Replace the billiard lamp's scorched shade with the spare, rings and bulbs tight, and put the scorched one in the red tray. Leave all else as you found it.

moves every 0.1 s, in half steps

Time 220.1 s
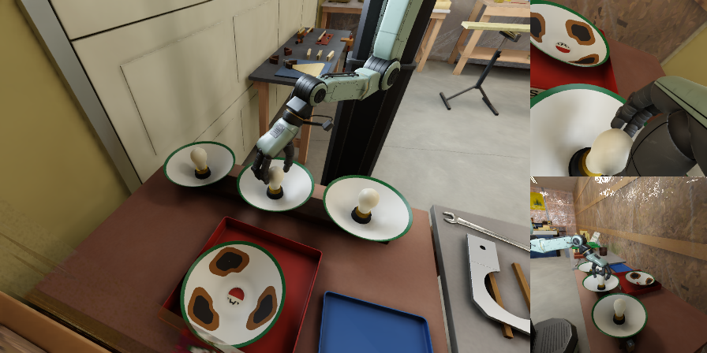C543 R508626390500600500418500442062t519515649i531597650m508596650r487548579e600576461

R500500500500446500500
R500500500498444499500
R500500500499444497500
R498500499501440498500
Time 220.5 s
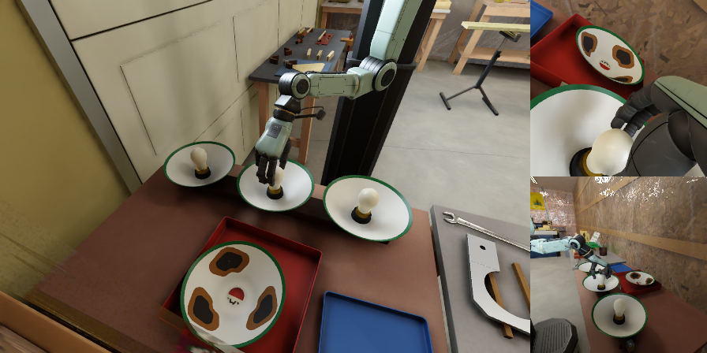C543 R508626389500600500450500414062t519515649i531596650m508596650r487548579e594576459

R497500501500434500500
R499500502500430500500
R500500500501424498500
R500500500501422498500t500502500i499497500m500497500
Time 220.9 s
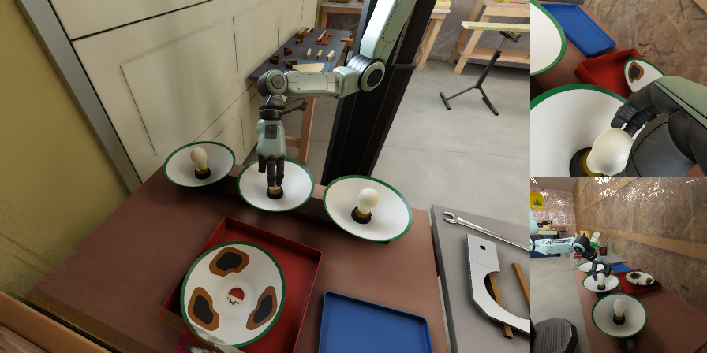C543 R508626389500600500502500400062t519515649i531597650m508596650r487548579e581573454

R500500500501426498500t500505500i499495500m500494500
R500500500501440498500i500495500
R500500500501466498500t500505500i500495500m500494500
Rt500504500i500499500m500499500
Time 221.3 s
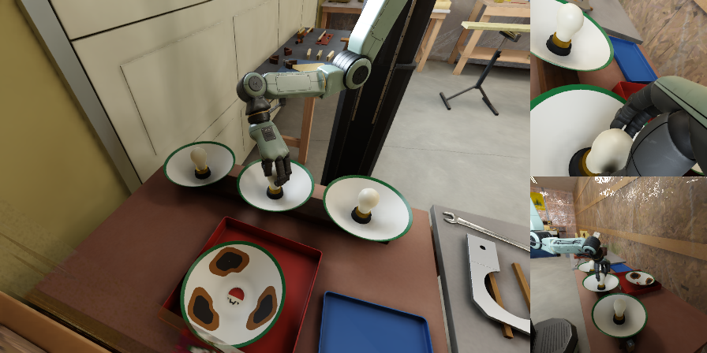C543 R508626389500600500544500410052t520520649i531592650m508591650r487548579e569569449

Rt500504500
Rt500505499i500497500m500496499
R501500503500510500500t501512498i499492499m500492498r500501497
R502500501500534500500t502519496i499488498m499488496r500500496
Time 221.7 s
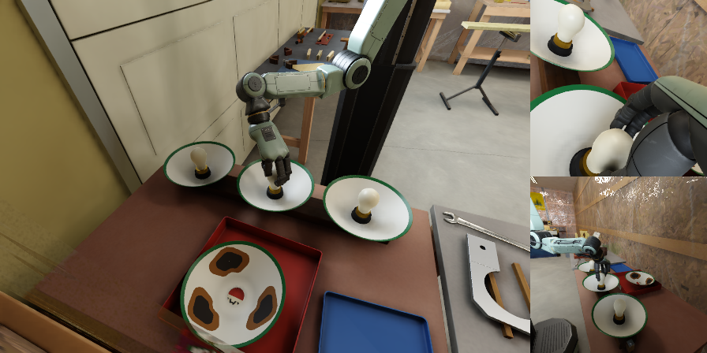C543 R508626389500600500541500409050t519522649i531591650m508591650r487548579e570569449

R502500501500558500500
R501500503500574500500t502520496i499488498m500488497r500500497
R501500503500580500500r500500497
R502500501501576503500r500500497
